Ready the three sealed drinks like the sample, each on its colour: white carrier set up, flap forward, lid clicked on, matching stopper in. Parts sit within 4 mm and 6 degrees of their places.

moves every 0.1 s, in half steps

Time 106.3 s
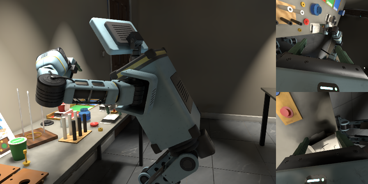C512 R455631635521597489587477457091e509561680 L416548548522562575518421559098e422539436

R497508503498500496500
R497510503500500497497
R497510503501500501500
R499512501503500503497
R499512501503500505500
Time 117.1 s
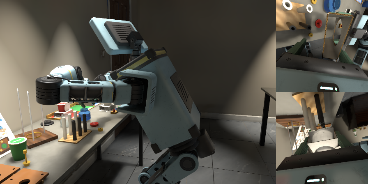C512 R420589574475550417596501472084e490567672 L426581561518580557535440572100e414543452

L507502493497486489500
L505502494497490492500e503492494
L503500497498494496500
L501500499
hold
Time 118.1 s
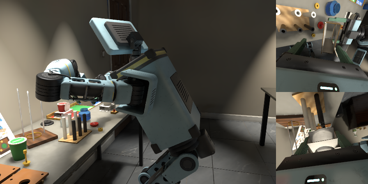C512 R420589574475550417596501472084e490567672 L419573556517583553536445575100e415539450

L445498478485482492500
L459524471490486493500e505502486
L472542462e508516473
L479550457e512522462
L487554464499498501500
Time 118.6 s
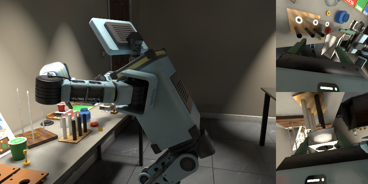C512 R420589574475550417596501471085e489567672 L410581547516586549527449581100e417541446

L490548472
L495532485
hold
L500502500
hold
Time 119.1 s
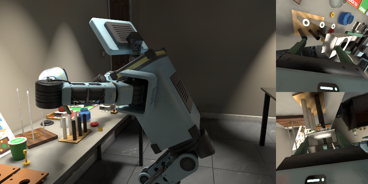C512 R420589574475550417596501472084e489567672 L409586545515586549527449582100e418544442

hold
hold
L491482474
L479468446497500500506
L452478425489500503500
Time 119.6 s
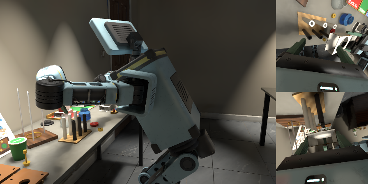C512 R420589574475550417596501472084e490567672 L406582537515587547527450582106e420543438

L429504418481500507500e513494477
L415524416475498507500e507494490
L410538417472498507500e500496500
L412546419471498509500e496500507
L412550421472498510500e492504512
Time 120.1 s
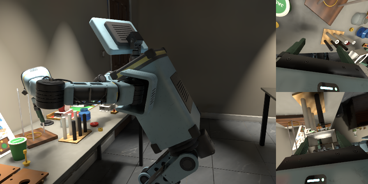C512 R420589574475550417596501472084e490567672 L383591515508596526529473592106e422543436

L412552421474498509500e491506513
L412552421474498509500
L412548421475500507500
L414544423478500507500
L427536435481498507500
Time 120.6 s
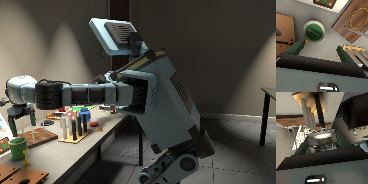C512 R420589574475550417596501472084e490567672 L360603494502600505529495596106e419546441

L442526451486498506500
R500500500 L467514474493500505500e494498513
hold
L499500501
hold
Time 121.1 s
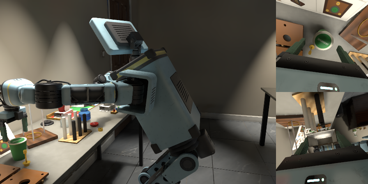C512 R420589574475550417596501472084e490567672 L354606489500600500529500596106e417546444

hold
hold
L502520504
L502540507
L500550506
L500548503
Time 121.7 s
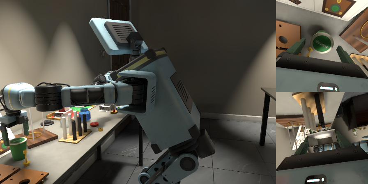C512 R420589574475550417596501472084e490567672 L354612490500600500529500596106e417549444

L500548500
L500544500
L500526500
hold
hold
L500500500500500500470
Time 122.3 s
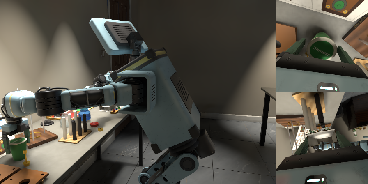C512 R420589574475550417596501472084e490567672 L355621490500600500529500596106e417553445

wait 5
L500500500500500500496
hold
hold
hold
hold
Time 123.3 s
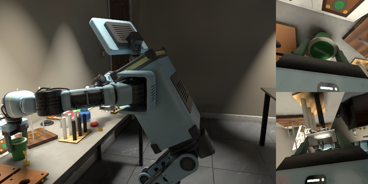C512 R420589574475550417596501472084e490567672 L354621490500600500529500596079e417553445

L504476501
L511452502e504474490
L533432508e511464475
Re499496499 L557424514e518462465
L570416514
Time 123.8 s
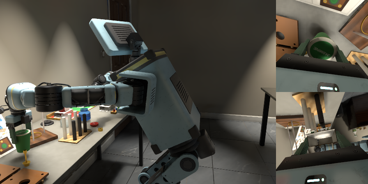C512 R420589574475550417596501472084e489567672 L361609491500600500529500596079e419547440

L573412517
L579422517
L579420520
L582426519e521470476
L585434519e519470482
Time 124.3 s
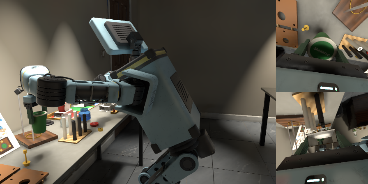C512 R420589574475550417596501472084e490566672 L382588496499600500529500596079e425539432

L576448517e515478486
L559462512e511484491
L532480507
L511494502
hold
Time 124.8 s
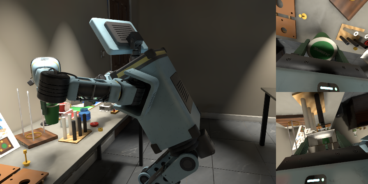C512 R420589574475550417596501472084e490566672 L395580499500600500529500596079e428535429

hold
hold
B501499500
B502496500
B504492500
L500498503 B505489500
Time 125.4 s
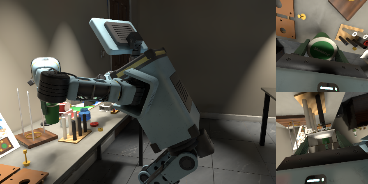C512 R419589576475550417596501472084e489566674 L394580501500600500529500596079e428535431

B507486500
B508484500
B510481500
B511478500
B512476500
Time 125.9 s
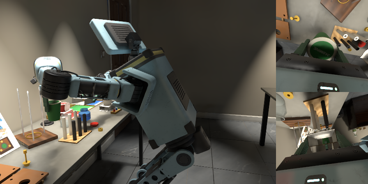C512 R417589587475550417596501472084e487566684 L392580512500600500529500596079e426535441

B513473501
B515471501
B516469500
B516467500
B517466500
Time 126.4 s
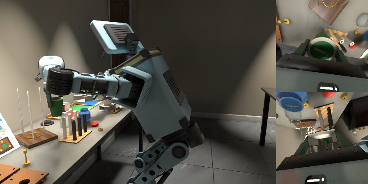C512 R414589605475550417596501472084e484566702 L389580530500600500528500596079e423535459

B518464500
B519463500
B519461501
B520461501
B520460501
